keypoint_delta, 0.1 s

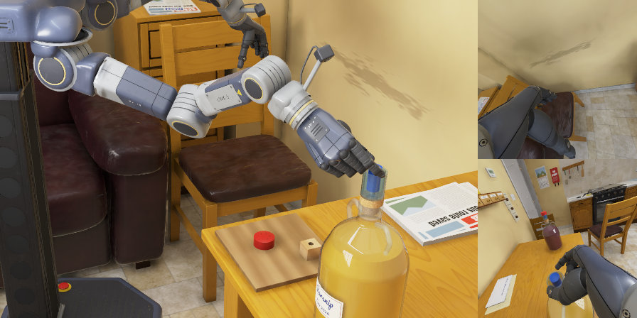R 244 567 1066, 77 63 12, 15 0 -99, 24, tips 15 20 125, 15 73 126, 7 45 66, -10 42 58, -22 40 52. L 55 679 1898, 3 100 -5, -61 -2 -80, 96, tips 15 12 123, 21 -106 124, 4 -106 125, -13 -107 122, -28 -104 102. Base. Camera 950, 1 47 88, 100 -2 0

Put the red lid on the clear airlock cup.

R500500500497500519503500481t500487500i500513500m499499507r500499506l500499503 L500500500500500500500500500 B500500500
